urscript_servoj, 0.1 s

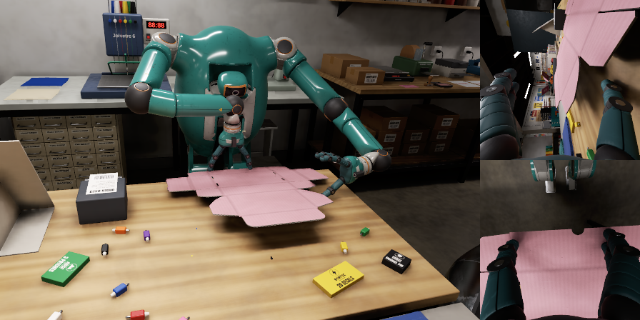R joints 73 35 -80 118 72 -84 9, 285 -31 0, -7 1 -100, 1 100 1, 126, tips 0 -75 146, 12 74 147, -12 75 146. L joints 49 39 -30 44 140 -76 -102, 577 174 86, 18 -98 -10, -1 10 -100, 126, tips 0 75 146, 12 -74 147, -12 -74 147. Torso joints 485. Base. Camera 1390 -321 564, -87 26 -43, 26 96 5
servoj([1.2777, 0.6049, -1.4034, 2.0590, 1.2566, -1.4655, 0.1494]) # right
rq_move(0) # right
set_thumb([0.000, -0.075, 0.146]) # right
set_index([0.012, 0.074, 0.147]) # right
set_middle([-0.012, 0.075, 0.146]) # right
servoj([0.8565, 0.6724, -0.5319, 0.7724, 2.4460, -1.3259, -1.7758]) # left
rq_move(0) # left
set_thumb([0.000, 0.075, 0.146]) # left
set_index([0.012, -0.074, 0.147]) # left
set_middle([-0.012, -0.074, 0.147]) # left
set_torso([0.485])
set_base([0.000, 0.000, 0.0000])

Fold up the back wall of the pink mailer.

servoj([1.2756, 0.6028, -1.4066, 2.0541, 1.2544, -1.4647, 0.1468]) # right
set_thumb([0.000, -0.074, 0.145]) # right
set_middle([-0.012, 0.074, 0.147]) # right
servoj([0.8561, 0.6463, -0.5356, 0.7955, 2.4251, -1.2842, -1.7653]) # left
